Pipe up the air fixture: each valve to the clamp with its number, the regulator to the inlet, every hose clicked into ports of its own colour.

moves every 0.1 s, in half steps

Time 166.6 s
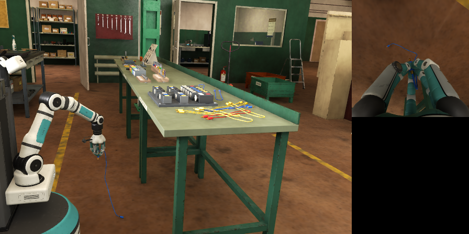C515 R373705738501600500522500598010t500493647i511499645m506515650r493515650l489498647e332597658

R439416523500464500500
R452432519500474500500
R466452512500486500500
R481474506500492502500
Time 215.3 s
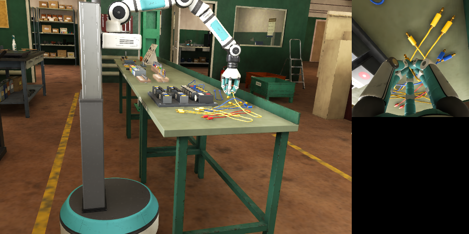C515 R587578691500600500535500406011t500486647i509496644m509509650r492510649l491496645e509449683

R473386493500488500500
R449394488500482500500
R419418483500478500500
R396446476500474502500
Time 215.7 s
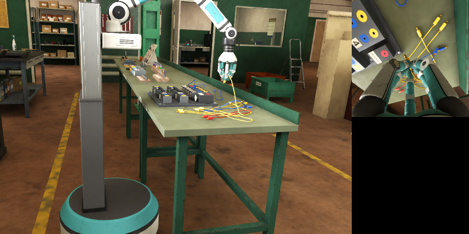C515 R576556689501600500546499411010t500487648i509496644m509510650r492510649l490496645e499427682

R384474473500472502500
R380492472500472502500
R378498474500474502500
R378500474500476502500
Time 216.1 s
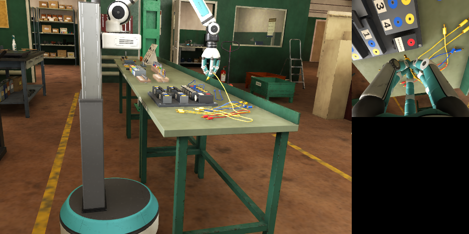C515 R551553684500600500564499423010t500487648i509496644m509510650r492510649l490496645e486411679

R378506472500478502500
R384516473500482502500
R404538479500490500500
R431558484500496500500
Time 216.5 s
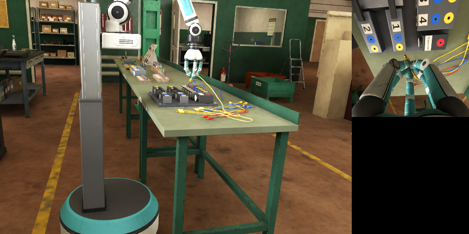C515 R528556679500600500573500432010t500487648i509496644m509510650r492510649l490496645e479405677

R463556492500498502500
R484542496
R496522498
hold
